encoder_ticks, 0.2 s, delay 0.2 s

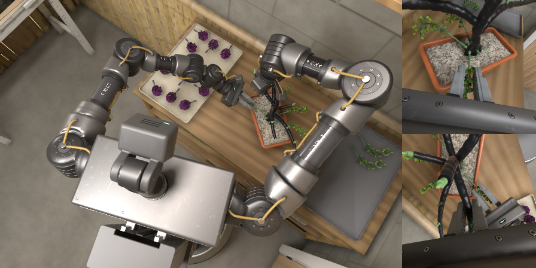R joints 117 27 -119 111 -67 16 -59, 496 -210 1009, 0 0 -100, -77 64 0, 13. L joints 77 4 -110 80 -13 13 -110, 488 -180 884, -12 -84 -53, -99 14 -1, 16. Torso joints 742. Base. Camera 15 -151 1983, 26 11 -96, 28 -96 -4
3375,2358,697,3315,1287,2232,1380,13,2929,2099,791,2962,1901,2197,799,16,742,0,0,2048

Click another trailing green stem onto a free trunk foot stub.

3369,2357,695,3311,1290,2231,1383,0,2920,2090,794,2949,1905,2195,799,10,742,0,0,2048
